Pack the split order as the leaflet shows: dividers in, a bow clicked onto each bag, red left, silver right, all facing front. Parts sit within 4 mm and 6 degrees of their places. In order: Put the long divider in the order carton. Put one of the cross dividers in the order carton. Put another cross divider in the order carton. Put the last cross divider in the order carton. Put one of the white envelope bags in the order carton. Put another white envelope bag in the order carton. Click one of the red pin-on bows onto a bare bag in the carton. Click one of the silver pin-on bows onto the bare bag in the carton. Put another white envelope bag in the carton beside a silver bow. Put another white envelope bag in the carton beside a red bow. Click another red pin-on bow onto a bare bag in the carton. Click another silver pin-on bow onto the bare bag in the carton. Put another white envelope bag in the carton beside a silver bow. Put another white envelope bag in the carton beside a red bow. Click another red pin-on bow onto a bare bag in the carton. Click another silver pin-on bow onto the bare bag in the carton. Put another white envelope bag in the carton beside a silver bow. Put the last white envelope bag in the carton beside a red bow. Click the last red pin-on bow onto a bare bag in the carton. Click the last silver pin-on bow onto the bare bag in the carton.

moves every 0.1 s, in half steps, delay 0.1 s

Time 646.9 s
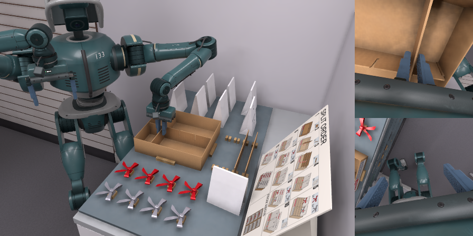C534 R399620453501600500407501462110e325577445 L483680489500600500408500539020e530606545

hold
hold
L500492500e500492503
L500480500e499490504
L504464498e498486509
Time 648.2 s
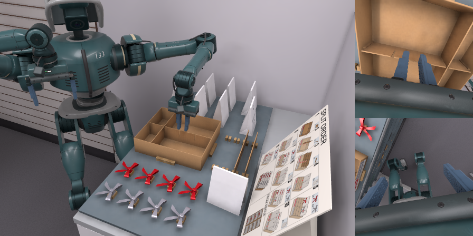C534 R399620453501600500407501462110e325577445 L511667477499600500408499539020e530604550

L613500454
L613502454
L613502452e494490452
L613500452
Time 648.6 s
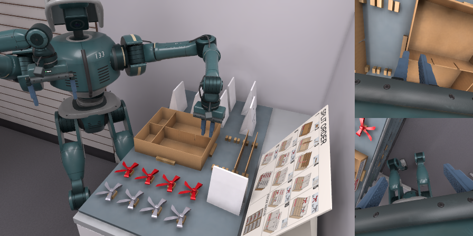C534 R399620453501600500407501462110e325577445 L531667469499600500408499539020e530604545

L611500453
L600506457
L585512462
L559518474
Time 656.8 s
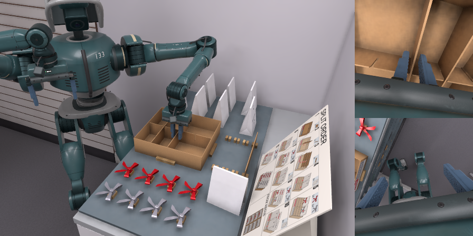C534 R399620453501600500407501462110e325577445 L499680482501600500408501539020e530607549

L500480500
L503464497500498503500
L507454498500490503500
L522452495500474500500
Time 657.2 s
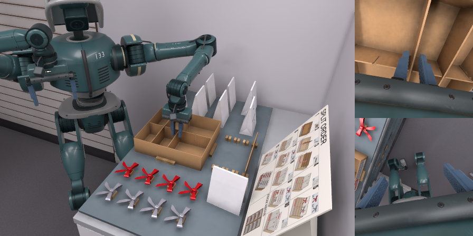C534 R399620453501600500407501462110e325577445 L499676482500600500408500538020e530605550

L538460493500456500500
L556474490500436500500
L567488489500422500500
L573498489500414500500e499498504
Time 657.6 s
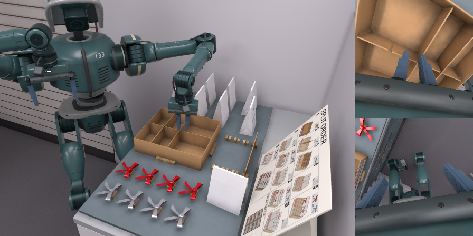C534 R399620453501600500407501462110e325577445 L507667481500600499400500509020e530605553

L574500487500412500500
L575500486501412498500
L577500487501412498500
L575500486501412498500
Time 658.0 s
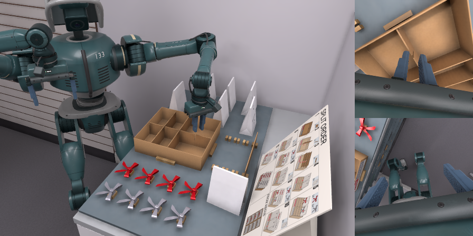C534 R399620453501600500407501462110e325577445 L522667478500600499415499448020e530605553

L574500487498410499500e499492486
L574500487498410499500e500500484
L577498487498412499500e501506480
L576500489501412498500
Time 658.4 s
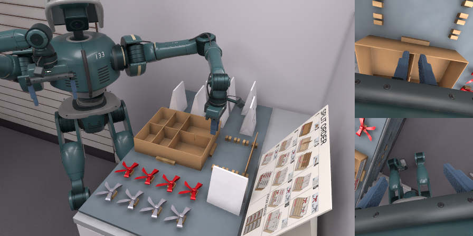C534 R399620453501600500407501462110e325577445 L538666475500600499464499407020e530604550

L574500487501412498500
L574500487500412500500
L575500486498410499500
L575500486500410497500
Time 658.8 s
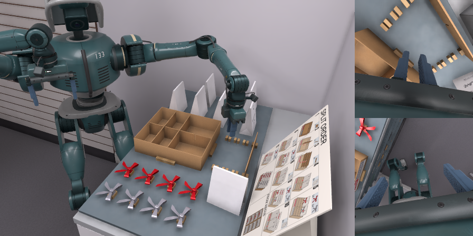C534 R399620453501600500407501462110e325577445 L554666472500600499528499404020e530605544

L573500486501414498500
L567506489500422500500
L557512491498432499500
L542516494498450499500
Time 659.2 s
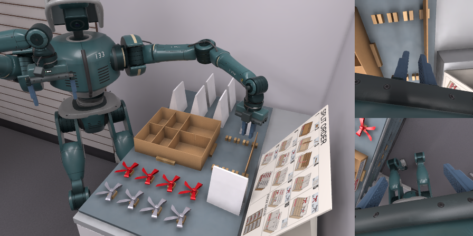C534 R399620453501600500407501462110e325577445 L571667469500600500583500444020e528607530

L525518495501470498500
L513512498501486498500
L504504498
hold
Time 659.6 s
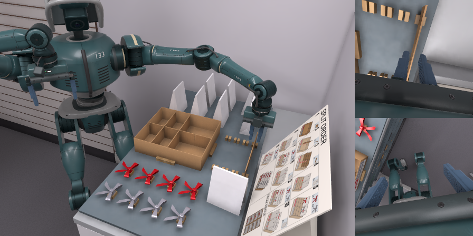C534 R399620453501600500407501462110e325577445 L575670468500600500592500461020e526609525

hold
L500510500
L500520500
L502526501499502502500
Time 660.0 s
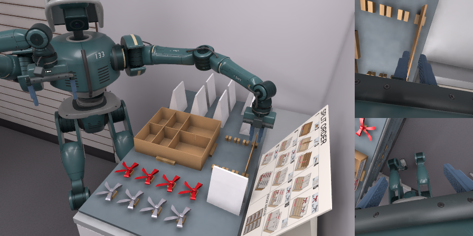C534 R399620453501600500407501462110e325577445 L575672468501600500592499461020e527609525

L502526501
L500524500
L500522500
L500522500
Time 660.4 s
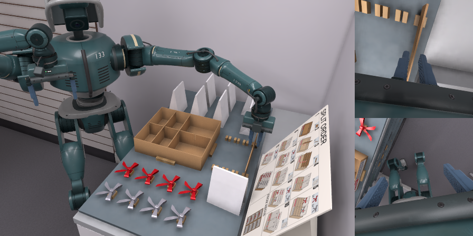C534 R399620453501600500407501462110e325577445 L576677468500600499592500461020e527612525

L500522500
L498516499
hold
hold
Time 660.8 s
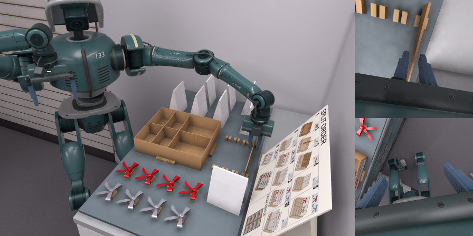C534 R399620453501600500407501462110e325577445 L575681468500600499592500460020e527614525

L500500500500500500480
hold
hold
hold
hold
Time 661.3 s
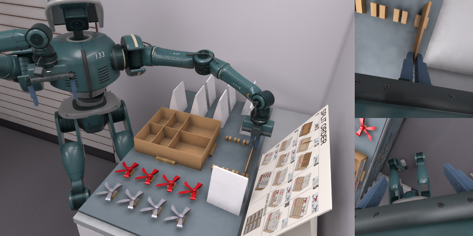C534 R399620453501600500407501462110e325577445 L575681468500600499592500460002e527614525

hold
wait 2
L500492500
L500484500
L500468500
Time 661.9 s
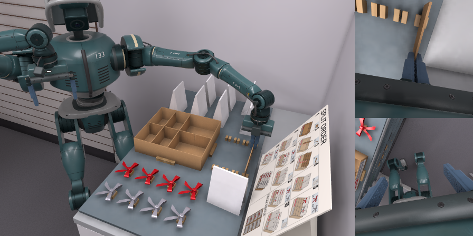C534 R399620453501600500407501462110e325577445 L575679468500600499592500460002e527613525

L500452500
L499432502e498462506
L496420502500504500500
L489424501500516500500
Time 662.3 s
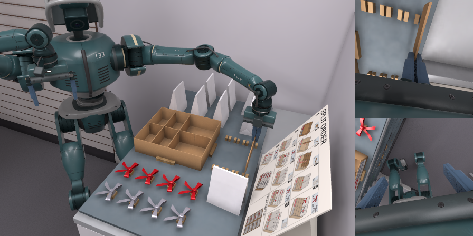C534 R399620453501600500407501462110e325577445 L575668468500600499592499460002e527609526

L479438500500530500500
L469462502500546500500
L459482502502558501500
L455494503502566501500
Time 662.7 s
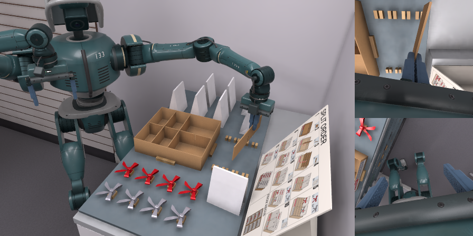C534 R399620453501600500407501462110e325577445 L570657469501600499578499438002e527602530

L453498502500570500500
L452498504500570500500
L452500504500568500500
L452500504500568503500
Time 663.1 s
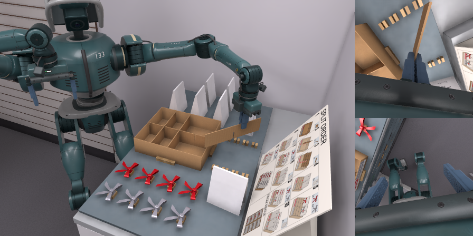C534 R399620453501600500407501462110e325577445 L560656469501600499538499408002e528601538

L453500502500570503500
L453498502500570500500
L453498502500570500500e500494518
L452500504500568500500
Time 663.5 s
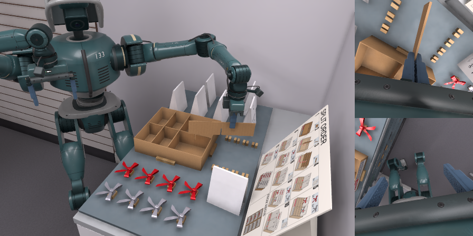C534 R399620453501600500407501462110e325577445 L550656470501600499488499401002e529602543

L452500504500568500500
L453500502502570501500
L453498502500570503500
L452498501499570502500
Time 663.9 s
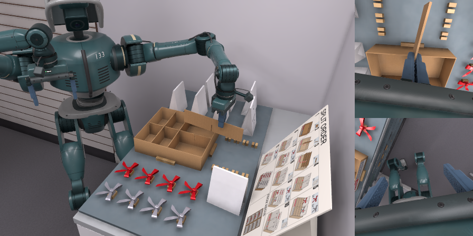C534 R399620453501600500407501462110e325577445 L539656471500600500436500423002e530602546

L452500504500568500500
L454500505500568500500
L452500504502570501500e499494504
L453500502502570501500
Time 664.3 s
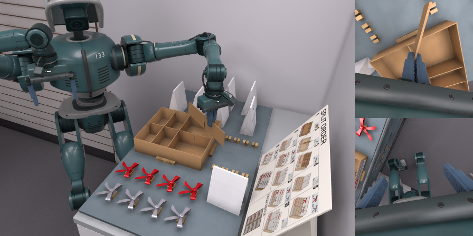C534 R399620453501600500407501462110e325577445 L530656472501600499409500458002e530603547

L453498502500570500500
L452500504500568500500
L455502503500566503500
L459508502500558503500
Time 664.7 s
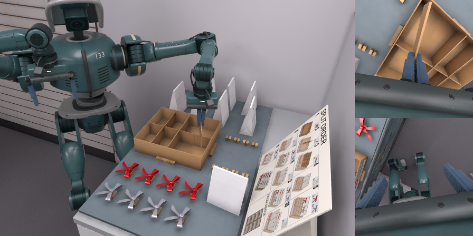C534 R399620453501600500407501462110e325577445 L519656473500600500401500514002e530602547

L467514501500548500500
L477522502500532500500
L489524501500518500500
L497516500
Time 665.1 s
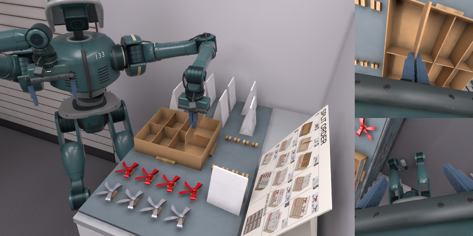C534 R399620453501600500407501462110e325577445 L514659473500600500407500538002e530603547

L499506502500502500500
hold
L500500500
hold
L501504498
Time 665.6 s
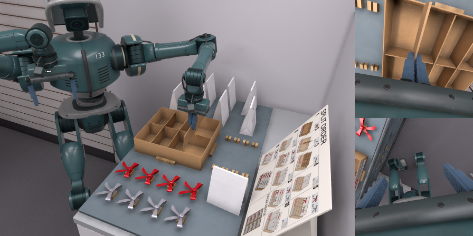C534 R399620453501600500407501462110e325577445 L514661473500600500408500539002e530604547

L501510498
L501512498
L500512500
L500512500
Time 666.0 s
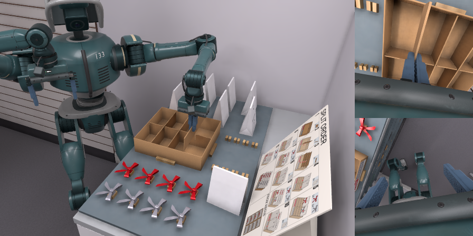C534 R399620453501600500407501462110e325577445 L514663473500600500408500539002e530604546

L502512501
L500512500e500498500
L500512500e500498500
L500510500e500498500
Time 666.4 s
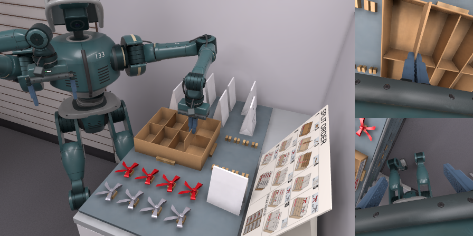C534 R399620453501600500407501462110e325577445 L514665473500600500408500539002e530605546

L500510500
L500504500
hold
hold
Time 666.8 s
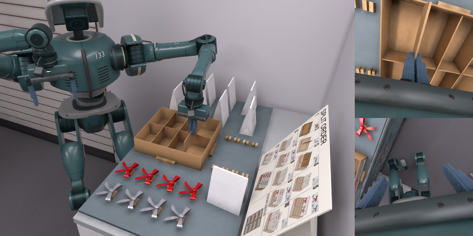C534 R399620453501600500407501462110e325577445 L514667473500600500408500539002e530605546

L500504500
L500510500
L500518500
L499524502
L499528502
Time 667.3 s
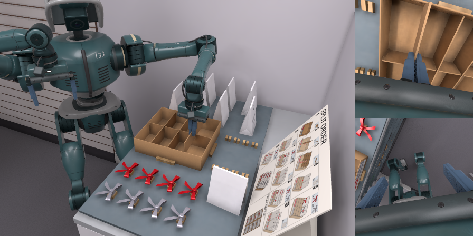C534 R399620453501600500407501462110e325577445 L514669473500600500408500539002e530605546

L500530500
L500532500
L500532500
L500528500
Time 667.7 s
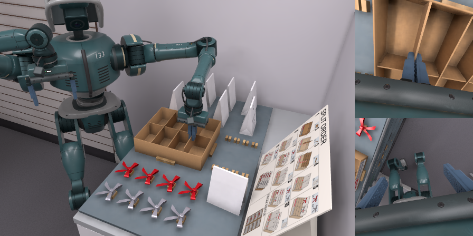C534 R399620453501600500407501462110e325577445 L514675473500600500408500539002e530607545

L500520500498498499518
L500512500
hold
hold
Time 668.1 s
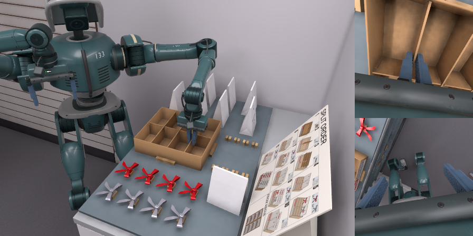C534 R399620453501600500407501462110e325577445 L514680473501600499408501539013e530608545

hold
hold
L500488500
L498474499
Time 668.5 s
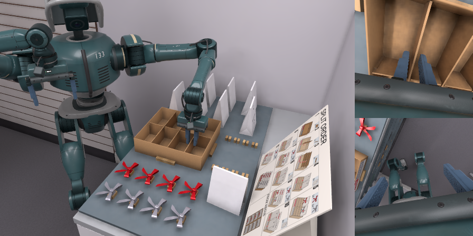C534 R399620453501600500407501462110e325577445 L514680473501600499408501538020e530608545

L498452499502502501500
L500432500
L501410498e497472510
L500398500e495466506
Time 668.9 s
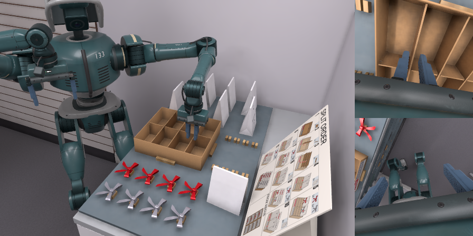C534 R399620453501600500407501462110e325577445 L514670473500600500408500539020e530606546

L500404500e495470503
L500424500e496478502
L500458500
hold
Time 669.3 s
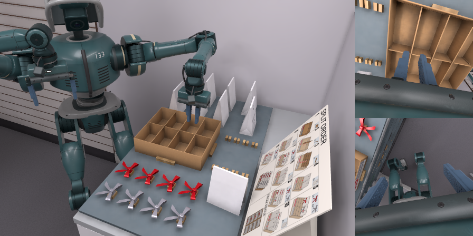C534 R399620453501600500407501462110e325577445 L514650473500600500408500539020e529600547

hold
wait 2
B500500501
B500498505
B501495514
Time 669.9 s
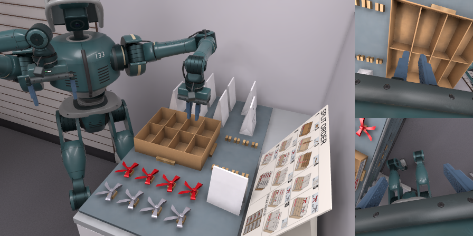C534 R399620453501600500408501462110e325577445 L514649473500600500408500539020e529600547

B503491525
B505488536
B506484546
B507481554
